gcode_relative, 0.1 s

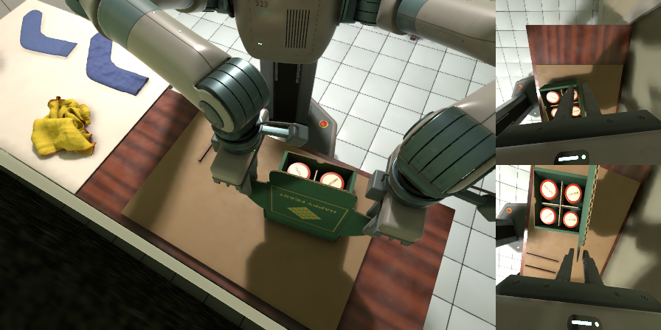R 635 15 209, 0 0 -100, 99 -15 0, 22. L 670 254 211, -1 0 -100, 99 -15 -1, 22. Camera 864 107 746, -44 -17 -88, -22 97 -7

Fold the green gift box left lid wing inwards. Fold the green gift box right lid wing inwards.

T1 G91 G1 X0.0 Y0.0 Z0.0 A0.2 B-0.1 C0.0 S0.0
T2 G91 G1 X0.4 Y0.1 Z-0.2 A0.0 B0.0 C0.0 S0.1
